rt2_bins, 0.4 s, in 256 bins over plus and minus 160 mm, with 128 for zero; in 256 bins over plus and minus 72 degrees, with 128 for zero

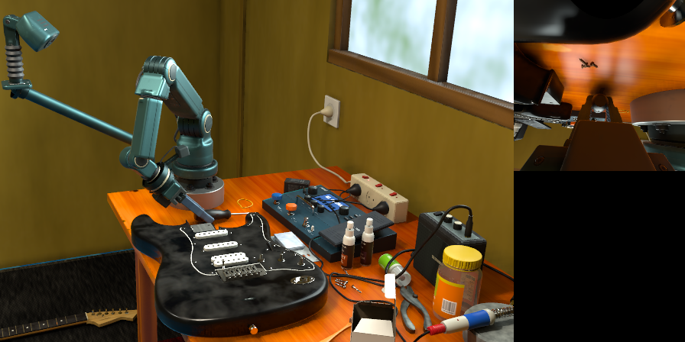R 145 -21 738, -1 72 -69, -100 -1 0, 23. Camera 1474 -485 1359, -86 38 -34, 40 92 3

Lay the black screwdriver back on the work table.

0 128 128 127 128 128 128 134
